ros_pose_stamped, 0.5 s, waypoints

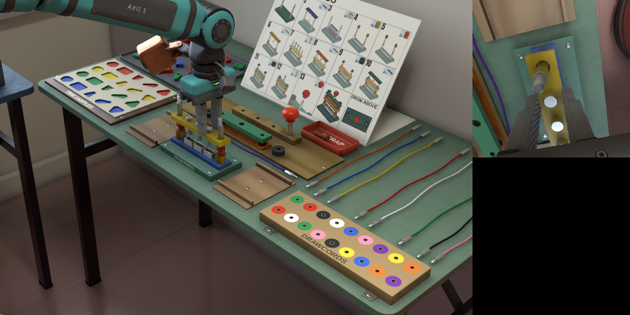R 676 4 90, 0 -1 -100, -100 -4 0, 26. Base. Camera -113 -1031 811, 55 65 -52, 77 -64 1
pose: {position: {x: 0.6763, y: 0.0043, z: 0.0898}, orientation: {x: 0.722, y: -0.692, z: 0.001, w: 0.002}}
gripper: {position: 0.0258}
base: {forward: 0.0000, left: 0.0000, turn_left: 0.000}

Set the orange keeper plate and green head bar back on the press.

pose: {position: {x: 0.7042, y: 0.0147, z: 0.1214}, orientation: {x: 0.722, y: -0.692, z: 0.002, w: 0.002}}
base: {forward: 0.0001, left: 0.0000, turn_left: 0.000}
